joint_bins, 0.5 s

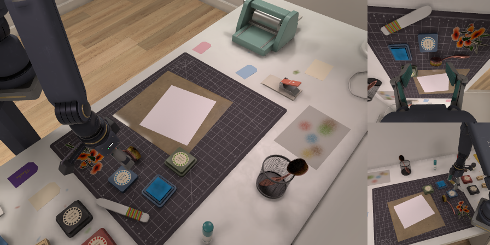R joints 28 40 -19 123 53 30 38, 386 -201 118, 13 15 -98, -77 64 0, 77. Camera 569 -582 728, -1 62 -78, 100 -3 -3

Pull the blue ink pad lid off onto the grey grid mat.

127 127 127 128 127 129 129 205
